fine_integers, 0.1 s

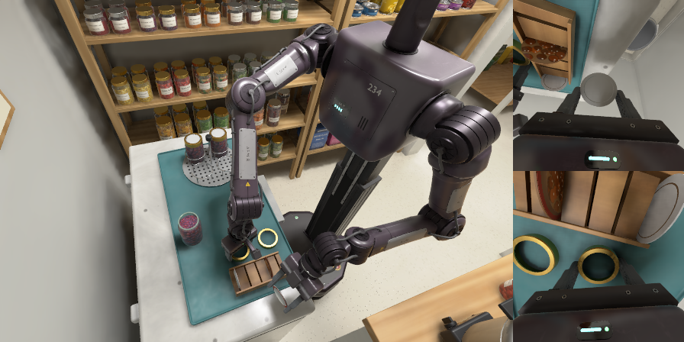R 491 17 870, 0 0 -100, 99 12 0, 73. L 482 222 959, 62 0 -79, -1 100 0, 66. Base. Camera 684 316 1729, -39 -51 -77, -83 55 7
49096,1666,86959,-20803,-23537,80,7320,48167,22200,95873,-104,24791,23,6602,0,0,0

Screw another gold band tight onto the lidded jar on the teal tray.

49063,1587,87077,-20805,-23531,61,6409,48224,22094,95888,37,24781,79,5999,-1,7,3
